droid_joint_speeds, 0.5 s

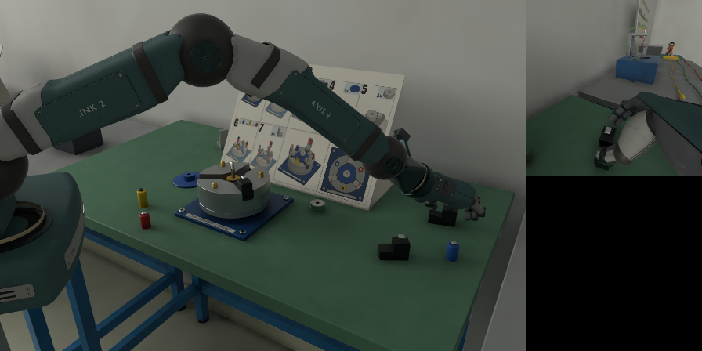R joints 0 61 69 -2 54, 850 29 38, 41 48 -77, 76 -65 0, 50, tips 15 14 124, 24 79 126, 7 79 126. Torso joints 626. Base. Camera 303 -649 505, 21 88 -43, 97 -25 -3

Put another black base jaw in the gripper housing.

[-0.04, 0.25, -0.83, 1.05, -1.34, 0.49, 0.000, 0.000, 0.000, 0.000, 0.000, 0.000, 0.000, 0.000, 0.000, 0.000, 0.000, 0.000, 0.000]
